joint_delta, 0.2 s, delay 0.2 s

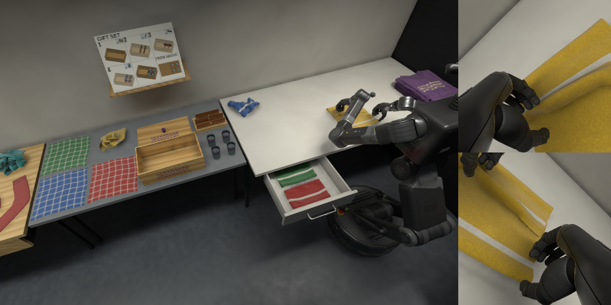R joints 35 33 -58 128 11 -96 64, 392 -104 849, 3 -1 -100, 100 0 3, 38, tips 15 20 124, 21 73 125, 4 73 125, -12 73 122, -27 76 109. L joints 44 19 -50 101 19 -91 51, 505 68 856, -6 0 -100, -100 0 6, 38, tips 15 -20 125, 21 -74 125, 4 -73 125, -12 -73 121, -28 -76 109. Torso joints 301. Base. Camera -500 1153 2004, 63 -16 -76, -31 -95 -6

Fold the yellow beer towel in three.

R500500500500500500500499t500500500i500500500m500500500r500500500l499500500 L474502489483477538506501t500500500i501500500m500499500r500500500 B500500500
